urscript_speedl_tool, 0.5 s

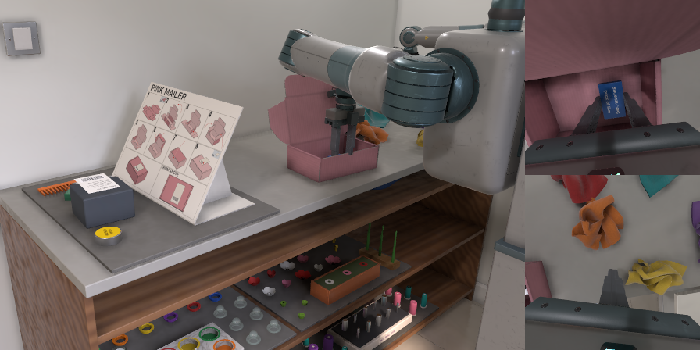R 516 409 1777, 0 100 0, 93 0 37, 0. L 267 516 1542, 0 100 0, 83 0 56, 51. Base. Camera 1381, 1 35 94, 100 -2 0

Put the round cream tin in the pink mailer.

speedl(in_tool([0.000, 0.001, 0.000, 0.00, 0.00, 0.00]), a=5) # right
rq_move(255) # right
speedl(in_tool([-0.001, -0.001, 0.000, 0.00, 0.00, -0.01]), a=5) # left
rq_move(133) # left
set_base([0.000, 0.000, 0.000])
